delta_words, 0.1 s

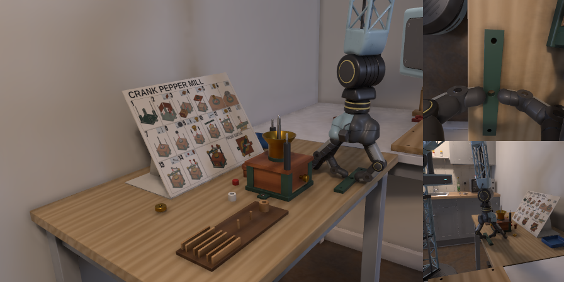R 342 381 904, -4 100 2, -77 -4 64, 16, tips 0 -23 158, 30 109 169, 0 16 161, -30 108 170. Base. Camera 1212, -2 28 96, 100 6 0

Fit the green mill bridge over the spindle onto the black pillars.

R up 1 tipaway 0 close 15t500517491i500492505m500475484r500500500 B500500500
